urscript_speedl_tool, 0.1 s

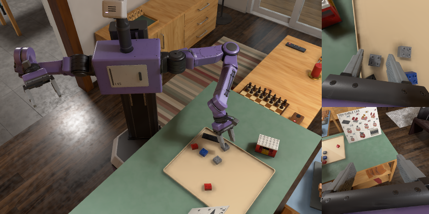R -508 835 815, 48 48 -73, -81 -7 -58, 94. L 273 1191 823, 27 87 -42, -85 0 -53, 53. Camera 2033, -4 74 67, 100 5 0

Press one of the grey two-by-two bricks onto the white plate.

speedl(in_tool([0.000, 0.000, 0.000, 0.00, 0.00, 0.00]), a=5) # right
rq_move(0) # right
speedl(in_tool([-0.001, -0.001, 0.003, 0.00, 0.00, 0.00]), a=5) # left
rq_move(111) # left
